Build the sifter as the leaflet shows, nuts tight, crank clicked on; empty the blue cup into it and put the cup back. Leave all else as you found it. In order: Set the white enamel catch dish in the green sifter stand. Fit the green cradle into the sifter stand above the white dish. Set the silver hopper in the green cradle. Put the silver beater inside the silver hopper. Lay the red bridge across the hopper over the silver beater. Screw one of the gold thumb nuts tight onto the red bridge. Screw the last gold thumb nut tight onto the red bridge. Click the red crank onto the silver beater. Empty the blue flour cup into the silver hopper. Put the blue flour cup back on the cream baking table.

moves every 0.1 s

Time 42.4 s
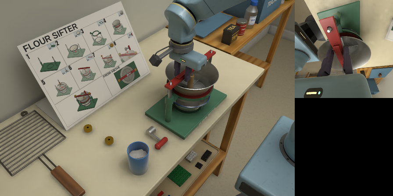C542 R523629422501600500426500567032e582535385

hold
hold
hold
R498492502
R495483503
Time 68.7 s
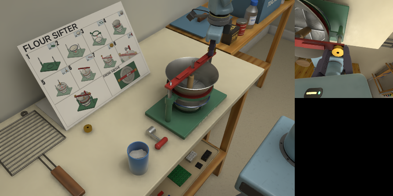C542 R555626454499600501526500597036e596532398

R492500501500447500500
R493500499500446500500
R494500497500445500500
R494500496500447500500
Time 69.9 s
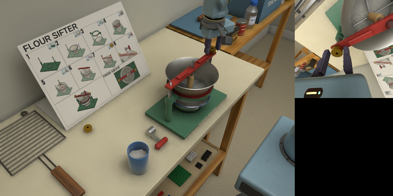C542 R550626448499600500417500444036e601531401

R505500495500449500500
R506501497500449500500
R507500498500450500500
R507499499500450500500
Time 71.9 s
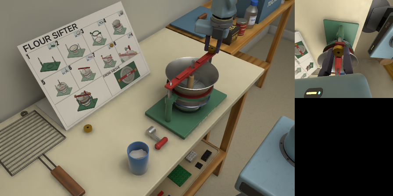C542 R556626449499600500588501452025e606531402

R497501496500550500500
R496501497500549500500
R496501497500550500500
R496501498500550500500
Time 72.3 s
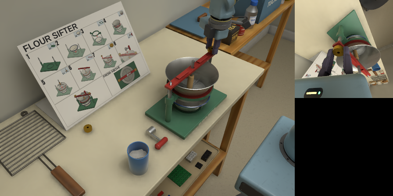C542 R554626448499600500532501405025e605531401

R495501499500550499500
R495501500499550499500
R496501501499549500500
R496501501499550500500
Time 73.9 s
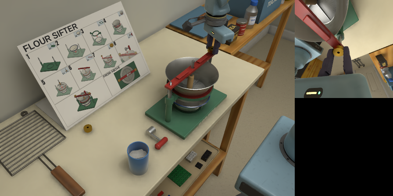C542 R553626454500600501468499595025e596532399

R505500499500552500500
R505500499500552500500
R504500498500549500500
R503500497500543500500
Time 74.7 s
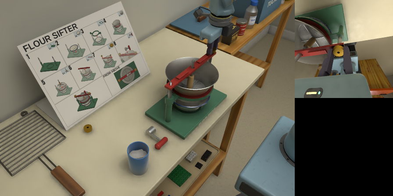C542 R556626453500600501566500575025e596532396

hold
R499500500500499500511
hold
hold
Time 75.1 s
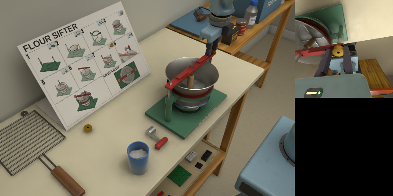C542 R556626453500600501566500575035e596532396

hold
R499500501500491500500
R498499503500476500500
R497499503499462500500
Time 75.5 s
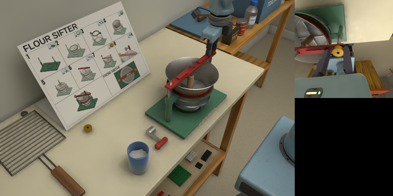C542 R556626454500600501553499585036e596532397

R495500503499454500500
R493500502500450500500
R493500500500447500500
R493500498500446500500
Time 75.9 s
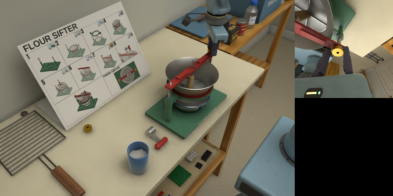C542 R553626454500600500482500598036e596532399

R493500497500445500500
R494500496500446500500
R495500495500447500500
R496500494500446500500
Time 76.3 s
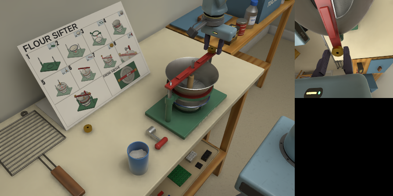C542 R550626453500600500416499554036e597532401

R498500493500446500500
R500500492500446500500
R501500493500447500500
R502500493500447500500
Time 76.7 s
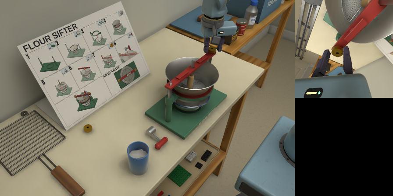C542 R550626450500600500403500475036e599532401

R503500494500449500500
R504500495500449500500
R506500496500449500500
R507500496500449500500
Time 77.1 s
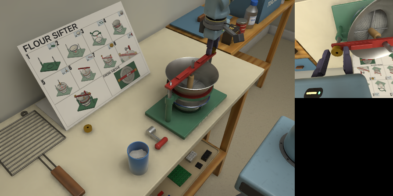C542 R552626447500600500447500415036e602531401

R507500497500450501500
R506500499500451501500
R507500501500450500500
R507500502500450500500
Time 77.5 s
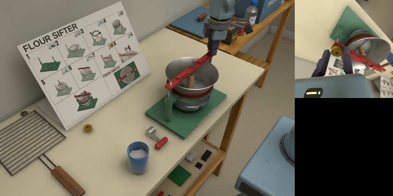C542 R555626447499600500520500402036e605531400

R506500503500451500500
R505500504500453500500
R504500505500453500500
R504500506500452501500
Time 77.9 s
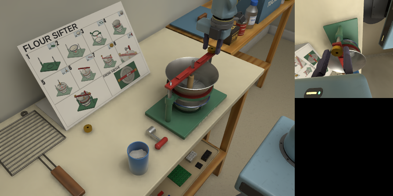C542 R557626448500600500580500440036e607531401

R503500506500451501500
R500500505500456500500
R498500505500463500464
R498500503500480500500
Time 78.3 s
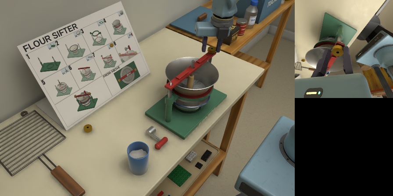C542 R557626451500600500600500502035e607531404

R499500500500497500500
R499501498500516500500
R500501496500532500500
R499501495500542500500
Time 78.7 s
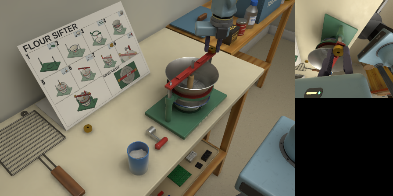C542 R557626450499600500599501483025e607531403

R498501495500546500500
R497501495500549500500
R497501496500548500500
R496501496500549500500
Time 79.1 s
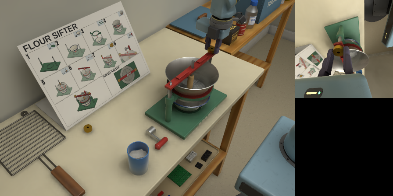C542 R556626448499600500564501423025e606531401

R496501497500549500500
R495501498499548500500
R495501499499550500500
R495501499499550499500
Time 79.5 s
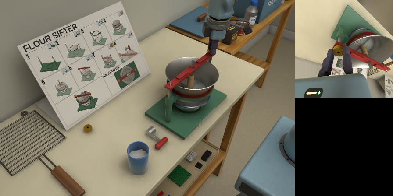C542 R553626448499600501495501400025e604531400

R495501500499550500500
R496501501499550500500
R496501502499551500500
R497501503499552500500
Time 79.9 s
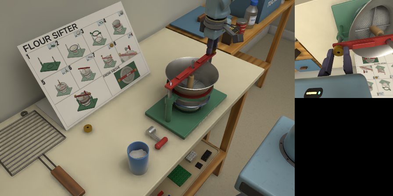C542 R551626449499600501428500431025e601531400

R497501504499553500500
R498501504499552500500
R499501504499553500500
R500501504499552500500
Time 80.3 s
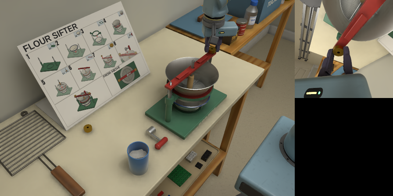C542 R551626451500600501400500503025e599532401

R501501504499552500500
R502501504499550500500
R502501503500544500500
R502501502500529500500
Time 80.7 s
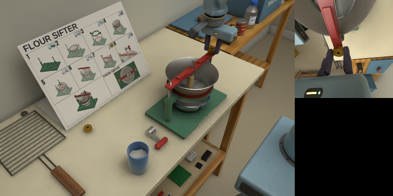C542 R551626453500600501425499566027e597532400

hold
R502501500500504500500
hold
hold
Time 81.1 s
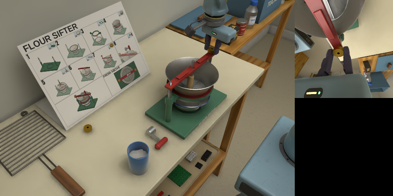C542 R551626453499600501433499574026e597532400

R502501500499501500513
hold
hold
hold
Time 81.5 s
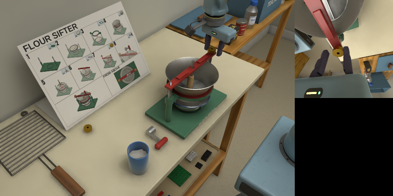C542 R551626453499600500433499575040e597532400

hold
hold
R501492501500499499500
R499482502
R495470501500496499500
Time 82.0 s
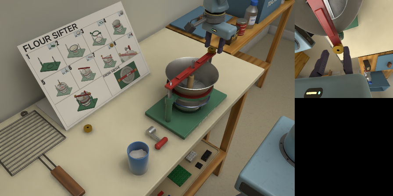C542 R551622454500600500433500574040e598532399

R488468498500491499503
R473484491500481500500
R459503485500471500500
R452515483500466500500
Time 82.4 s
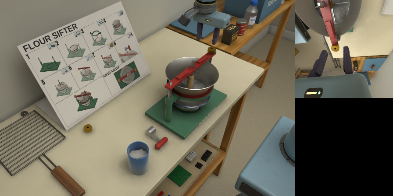C542 R540615450501600500416500554043e595533399

R452516482500465500500
R453516482500465500500
R453516482500466500500
R453515481500466500500
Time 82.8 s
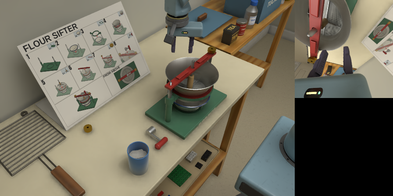C542 R519622443501600500400501503043e582538403

R455515479500466500500
R456515477499466501500e472518510
R456516476499466501500
R458516475500466500500
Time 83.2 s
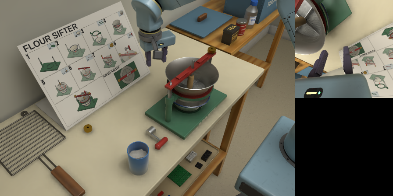C542 R499629434500600500412500453043e569546407

R458516473500465500500
R458516471500465500500
R460516470500466500500
R462515467500466501500
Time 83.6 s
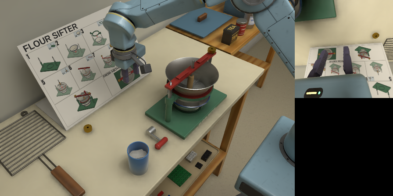C542 R481635422501600500447501415043e555557407

R463515467500466501500
R463515467500466500500
R463516466500466500500
R464520466499467500500
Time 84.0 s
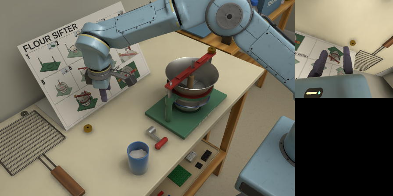C542 R464642407501600501497501400043e542571403

R469524471499471500500
R476532478500478500500
R485537486500486501500
R493531494500493501500
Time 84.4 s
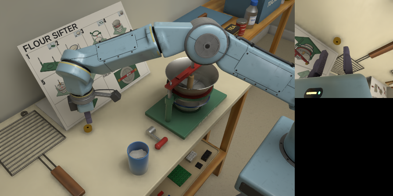C542 R453655398501600500530500405043e532586398

R498522498
R500510500
R500503500500500500500
hold
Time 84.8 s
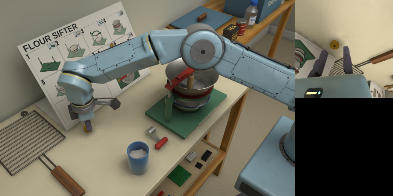C542 R453661397500600500532500405043e531588398

hold
R498505502
R496511504
R495517506500501500500
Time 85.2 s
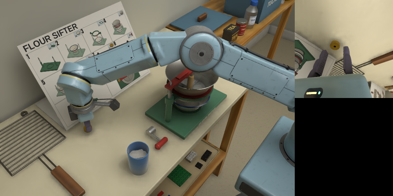C542 R452663398500600500532500405043e530591398

R496519506
R497517506
R498512504500500501460
R499505503500500501460
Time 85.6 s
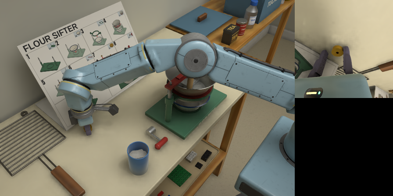C542 R450670401500600500532501405040e528595399

R499501502500500500460
hold
hold
hold
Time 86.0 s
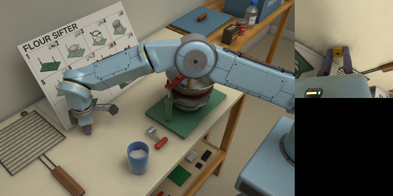C542 R450670401500600500532501405026e528596400

R501492500
R503483500500498500500
R513475503500490500500
R525471505499481500500
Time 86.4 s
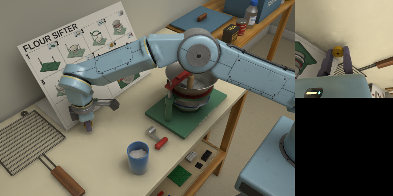C542 R452664401500600501538501407026e530590401

R535468508499474500500e528454522
R539468508500470499500
R540470508500468499500
R541470507500468500500
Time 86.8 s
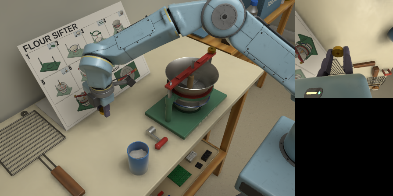C542 R468651404500600500573500432026e544571409

R541469508499468500500
R540470508499469499500
R539471508500470499500
R540469508500470500500
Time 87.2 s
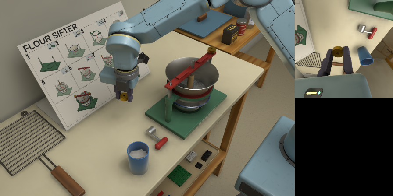C542 R486638407499600500596501473026e561555414

R541468508499468500500
R540470508499469499500
R540470507499469499500
R540470507499469499500
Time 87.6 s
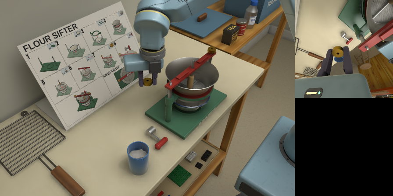C542 R504624410499600500598501521026e580543415

R537478508500471500500
R532488507500475500500e532487499
R520501504499485499500
R508510502499494499500
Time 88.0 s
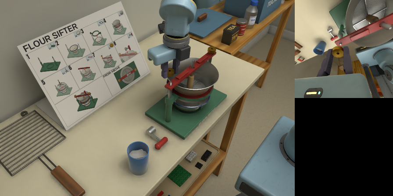C542 R518619412500600501584500554026e593537414

R501510500
R500503500
hold
hold
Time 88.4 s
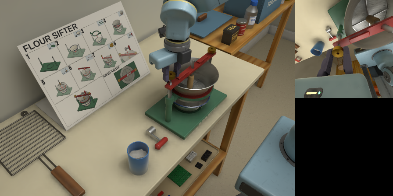C542 R518621412500600500584500555026e593538415

R499503500500494501500
R499505499500488501500
R500507499500488501500
R500507500500491501500
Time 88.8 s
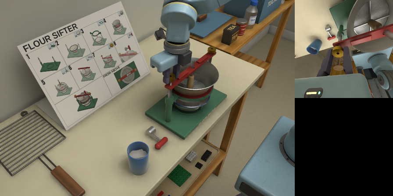C542 R518623412499600500576501565026e592539416

R500507500500495500500
R500506500500501500500
R500504498500515500500
R501501497500531500500
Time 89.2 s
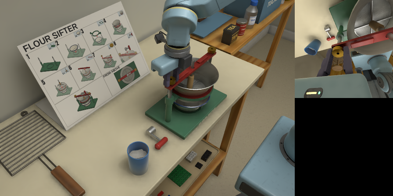C542 R518625411499600500579501562026e591539417

R501501495500544500500
R501501494500551500500
R499501494499554500500
R498501494499553500500
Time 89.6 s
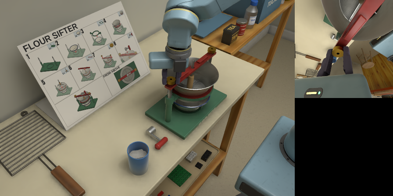C542 R519626409499600500600501494026e591536409

R497501494500551500500
R496501495500552500500
R495501495500553500500
R494501496500553500500
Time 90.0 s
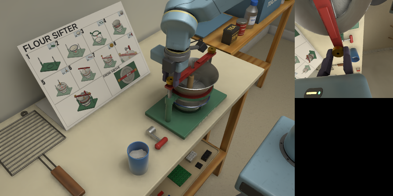C542 R518626407499600500567501426026e589535404

R494501497499552500500
R493501498499552500500
R493501499499552500500
R493501500499553500500
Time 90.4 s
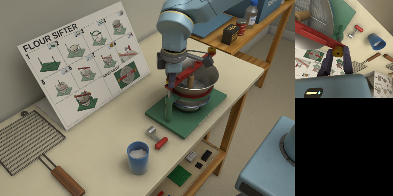C542 R515626406498600500495500400026e587535400

R493501501499553500500
R494501502499554500500
R494501504499554500500
R495501504499553500500
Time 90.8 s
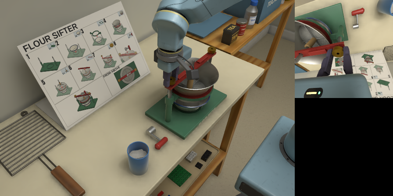C542 R513626408499600501425500433026e584536396

R496501505499555500500
R497501505499555500500
R499501505499554501500
R500501505499554501500
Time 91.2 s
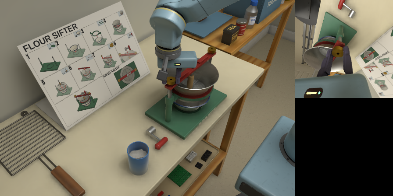C542 R513626410499600500400499509026e582536394

R501501505499554500500e500500497
R502501505500554500500
R503501504500554500500
R504501503500555500500
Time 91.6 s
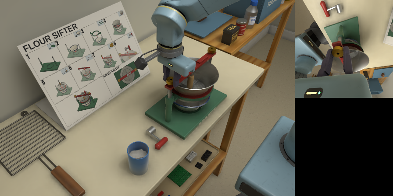C542 R514626412499600500439499579026e582536391

R504501502500551501500
R503501501499545501500
R502501500499533500500
R501501500500516500500
